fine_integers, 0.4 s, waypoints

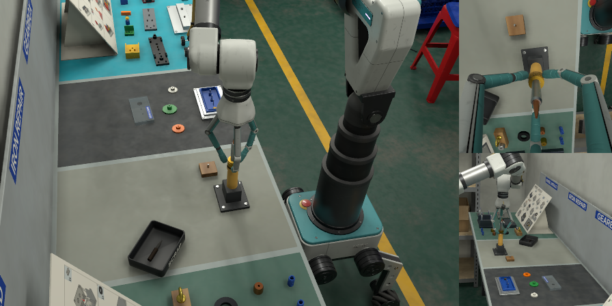R 422 177 131, 0 0 -100, -82 57 0, 28, tips 0 -20 198, 18 10 199, -17 10 199. Camera 624 996 973, -17 -70 -69, -98 20 3
42151,17679,13077,14637,-27797,23,2790,0,-2045,19775,1845,988,19917,-1689,1009,19854

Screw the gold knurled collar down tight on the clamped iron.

42141,17736,13080,26683,-16566,-25,3384,0,-2290,19888,2173,1164,19963,-2060,1245,19874
